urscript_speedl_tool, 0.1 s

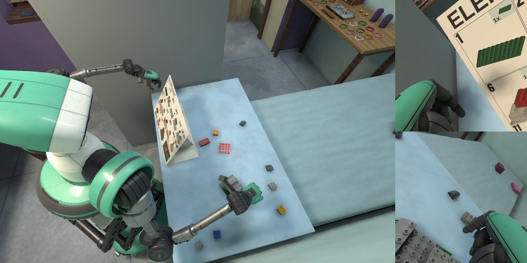R 199 866 200, 1 100 1, 83 -1 55, 63, tips 15 -7 124, 15 100 125, 7 43 74, -10 40 66, -22 39 60. L -284 828 846, 0 100 0, -87 0 -50, 14, tips 15 -27 124, 15 -67 125, 7 -43 74, -10 -40 66, -21 -39 60. Base. Camera 1697, -2 85 53, 100 3 0

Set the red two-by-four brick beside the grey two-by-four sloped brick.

speedl(in_tool([0.032, 0.002, -0.008, 0.00, 0.01, -0.26]), a=5) # right
rq_move(88) # right
set_thumb([0.000, 0.000, 0.000]) # right
set_index([0.000, 0.000, 0.000]) # right
set_middle([0.000, 0.000, 0.000]) # right
set_ring([0.000, 0.000, 0.000]) # right
set_little([0.000, 0.000, 0.000]) # right
speedl(in_tool([0.000, 0.000, 0.000, 0.00, 0.00, 0.00]), a=5) # left
rq_move(219) # left
set_thumb([0.000, 0.000, 0.000]) # left
set_index([0.000, 0.000, 0.000]) # left
set_middle([0.000, 0.000, 0.000]) # left
set_ring([0.000, 0.000, 0.000]) # left
set_little([0.000, 0.000, 0.000]) # left
set_base([0.000, 0.000, 0.00])
